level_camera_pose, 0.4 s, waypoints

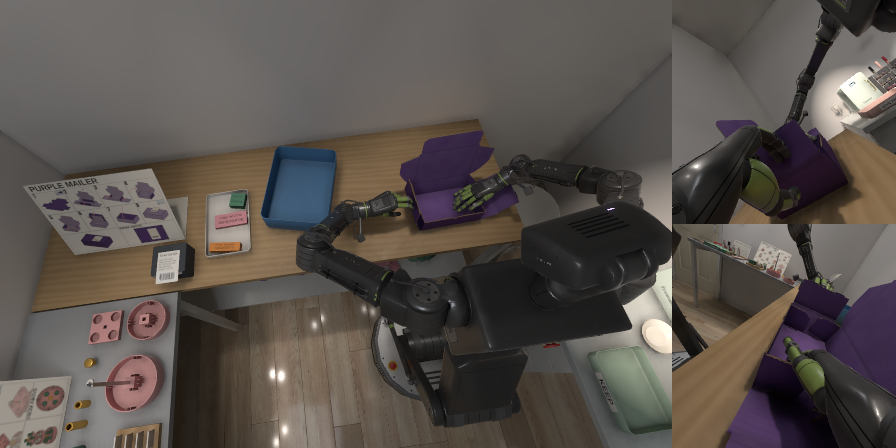R 503 1122 569, -12 95 -29, -98 -16 -12, 0, tips 56 104 74, 22 116 120, 4 122 122, -14 118 118, -37 118 91. L 213 1040 526, 76 62 17, -61 78 -14, 42, tips 15 -18 124, 24 -76 126, 6 -75 125, -10 -41 66, -21 -39 59. Base. Camera 1130, -3 91 41, 100 3 0
R626781392488595471402484488000t500500500i500500500m500500500r500500500l500500500 L553760382576562517439578486042t500500500i500500500m500500500r500500500l500500500 B500500500

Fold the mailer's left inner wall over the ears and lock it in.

R626782392490594466402485488000i500502500m500501500l500502498 L564762384578560516441580487042l501500499 B500500499
